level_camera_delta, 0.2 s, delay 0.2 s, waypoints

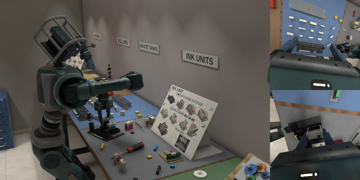R -210 636 1662, 0 100 1, 73 0 68, 49. L -325 384 2053, 36 93 -1, 38 -16 -91, 110. Base. Camera 703, -1 27 96, 100 4 0

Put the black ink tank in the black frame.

R500517500499500500488 L500500500500500500500 B500500500
